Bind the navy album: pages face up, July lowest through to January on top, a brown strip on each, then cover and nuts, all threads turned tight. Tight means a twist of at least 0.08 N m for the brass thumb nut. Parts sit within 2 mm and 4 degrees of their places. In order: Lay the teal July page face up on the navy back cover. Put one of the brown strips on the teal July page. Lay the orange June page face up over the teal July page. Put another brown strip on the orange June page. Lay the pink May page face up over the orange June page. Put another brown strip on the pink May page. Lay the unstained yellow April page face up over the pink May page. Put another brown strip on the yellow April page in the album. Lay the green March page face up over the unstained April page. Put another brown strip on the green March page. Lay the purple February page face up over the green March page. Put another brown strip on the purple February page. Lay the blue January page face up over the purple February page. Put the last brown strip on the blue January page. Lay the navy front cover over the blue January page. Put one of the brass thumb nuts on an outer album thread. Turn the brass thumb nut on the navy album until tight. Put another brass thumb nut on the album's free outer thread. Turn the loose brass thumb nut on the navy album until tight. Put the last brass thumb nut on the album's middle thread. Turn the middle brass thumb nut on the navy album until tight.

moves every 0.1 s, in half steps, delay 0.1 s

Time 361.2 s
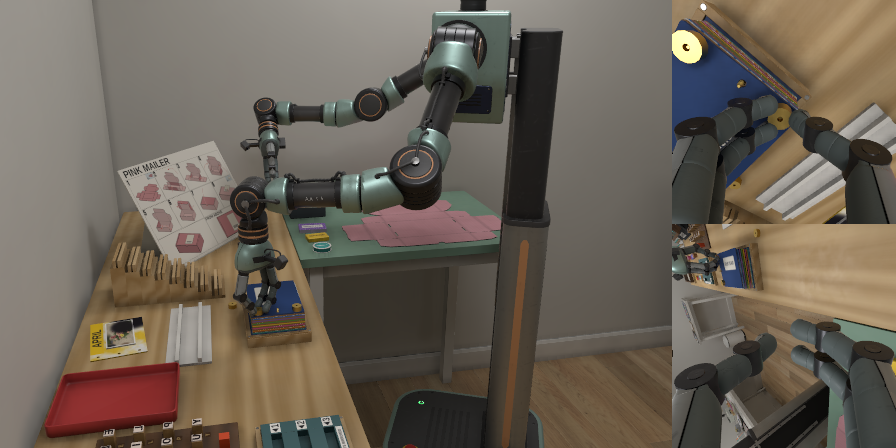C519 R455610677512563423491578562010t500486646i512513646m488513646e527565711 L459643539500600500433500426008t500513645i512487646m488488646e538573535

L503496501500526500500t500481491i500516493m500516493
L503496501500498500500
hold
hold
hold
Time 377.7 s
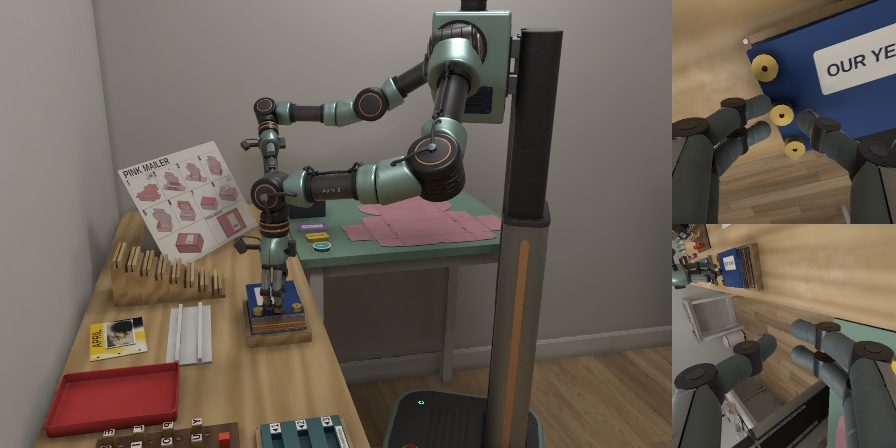C519 R455610677512563423491578562010t500486646i512513646m488513646e527565711 L469640542500600500507500600020t500519646i512482646m488482646e546566526

L502498499500376500500
L502500499500376500500
L500506500500378500500
L500506500500408500500
L502502499500454500500
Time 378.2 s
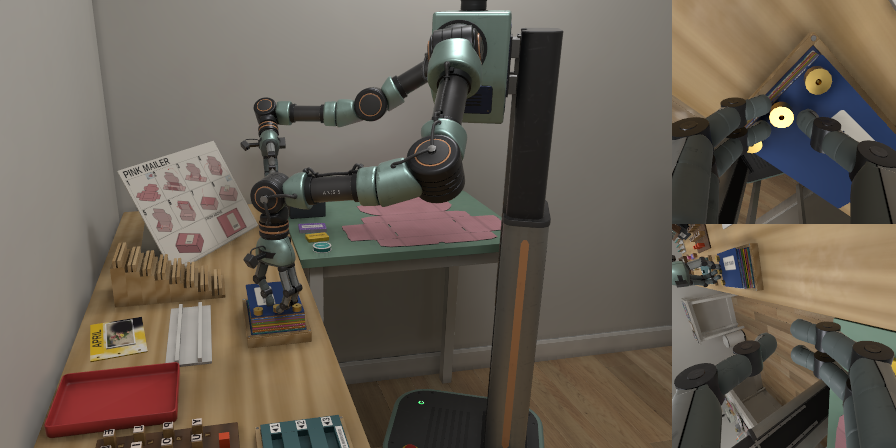C519 R455610677512563423491578562010t500486646i512513646m488513646e527565711 L469642542500600501416499554020t500519646i512482646m488482646e546567527

L503498501500488500500
hold
Lt500499500
L503498501498512501500t500495500i500505500m500504500
L503498503498532501500t500495500
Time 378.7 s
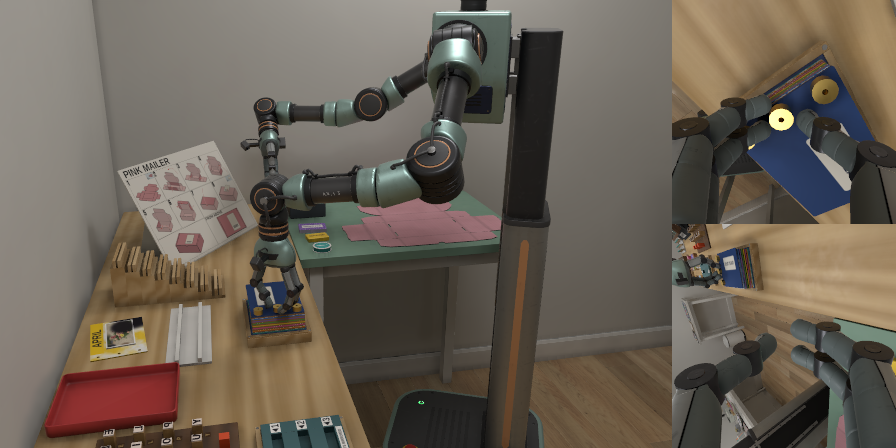C519 R455610677512563423491578562010t500486646i512513646m488513646e527565711 L469642542500600500411500545019t500518646i512482646m488482646e546568527

L503496503500562500500t500495500m500504500
L505496503500594500500t500495500i500505500m500505500
L504496501500612500500t500498499i500501500m500501500
L505498503500620500500t500493497i500504498m500504498
L506498500500620500500t500488494i500508496m500507496
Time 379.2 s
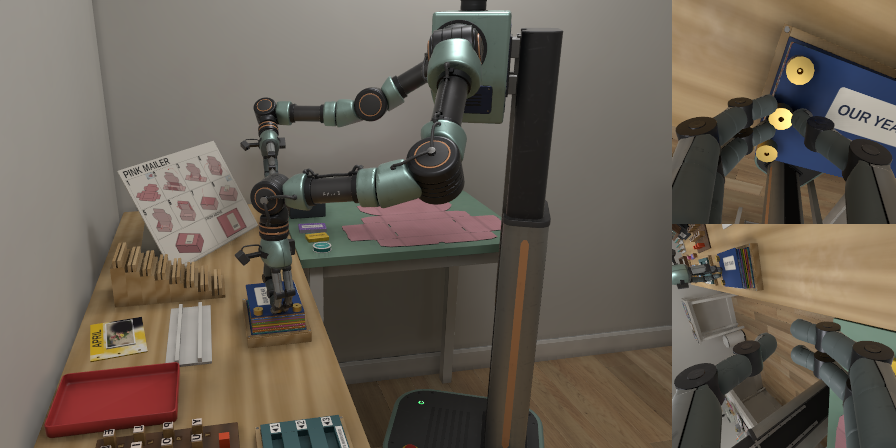C519 R455610677512563423491578562010t500486646i512513646m488513646e527565711 L469642542500600500462500592012t500515646i512486647m488486647e546568528

L506498500500620500500t500485493i500510496m500510496
L506496500500620500500
L506496498500620500500
L506496498501620502500i500510496
L503496497501622502500
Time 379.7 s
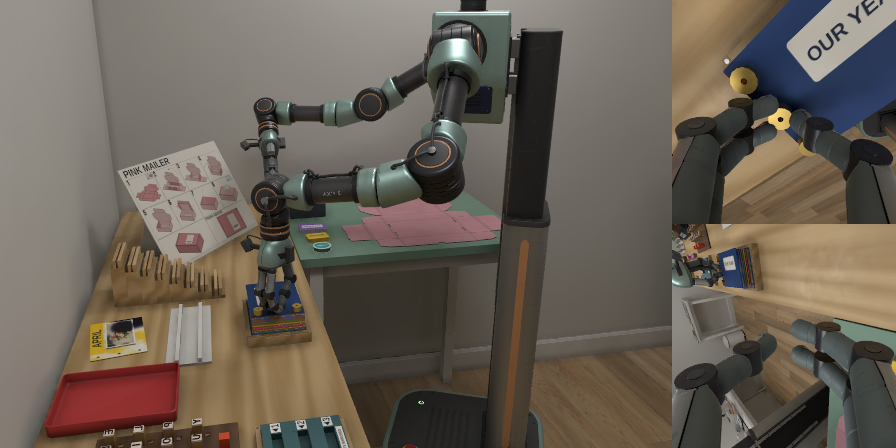C519 R455610677512563423491578562010t500486646i512513646m488513646e527565711 L470642542501600500563499578009t500513645i512487646m488487646e546568527

L503496497498620501500
L503496497498620501500
L501496497500618500500
L501496497500622500500
L501496497501622502500
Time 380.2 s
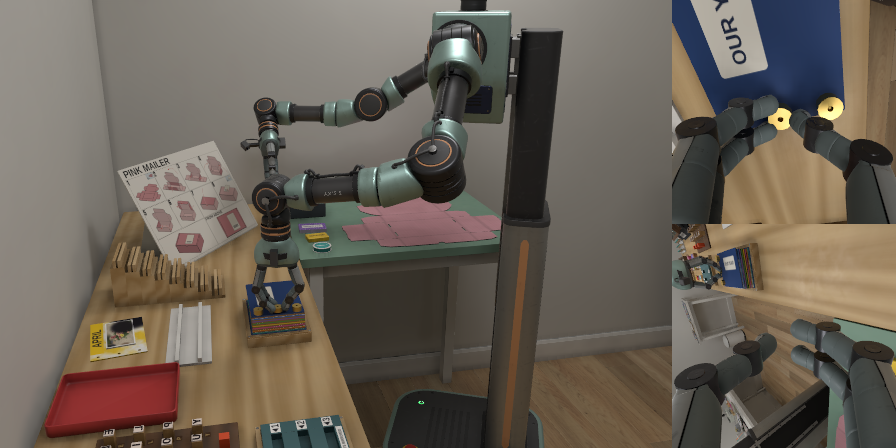C519 R455610677512563423491578562010t500486646i512513646m488513646e527565711 L470642542500600500600500494008t500513645i512487646m488487646e547567527

L501496497501622502500
L499496498500618500500
L500496500500622500500t500489495i500509496m500507497
L500496500500618500500t500487494i500510496m500509497
L500496500501620502500
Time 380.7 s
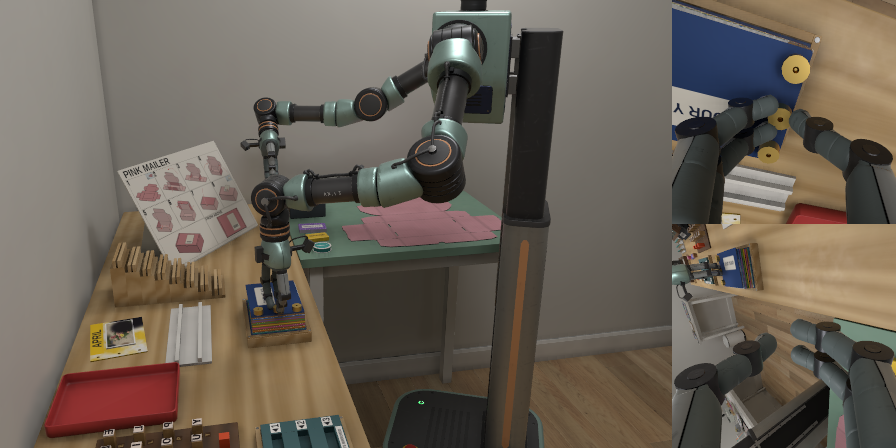C519 R455610677512563423491578562010t500486646i512513646m488513646e527565711 L470642541500600500532500405008t500513645i512487646m488487646e546567527

L501496502501622502500t500489495i500509496m500508497
L501496502498620501500t500487495i500510496m500509497
L501496502498620501500
L501496504500620500500t500491496i500508497m500506497
L501496504500618500500t500490496i500509497m500508497
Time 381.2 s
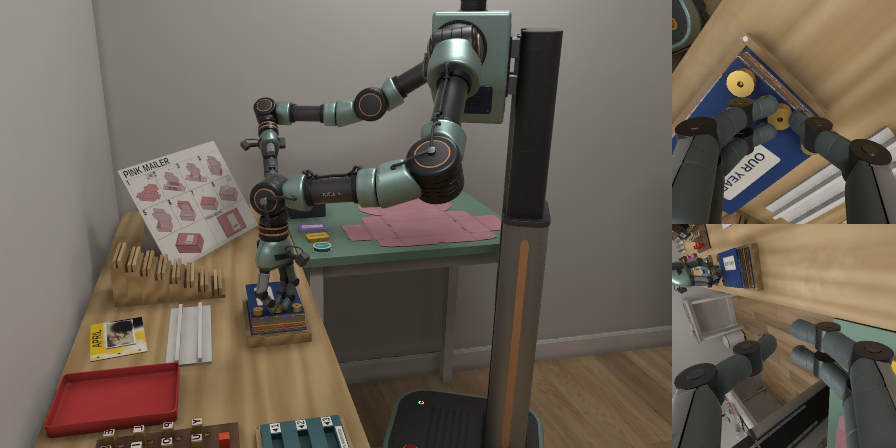C519 R455610677512563423491578562010t500486646i512513646m488513646e527565711 L469642541500600500440500420008t500512645i512487646m488487646e546568527

L503496503500614500500t500491496i500508497m500507497
L503496503500602500500t500489495
L503496503500576500500t500490496
L503496501500542500500
L504496501t500491496i500507497m500506498
